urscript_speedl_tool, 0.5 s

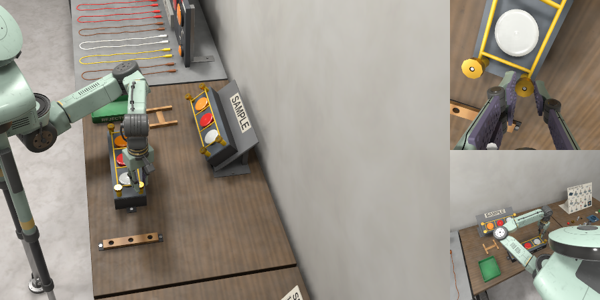R -196 1320 1196, 0 100 0, 82 0 58, 24. Base. Camera 1423, 4 70 72, 100 -6 0

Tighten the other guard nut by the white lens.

speedl(in_tool([-0.001, 0.000, -0.002, 0.00, 0.00, -0.01]), a=5)
rq_move(175)
set_base([0.000, 0.000, 0.000])
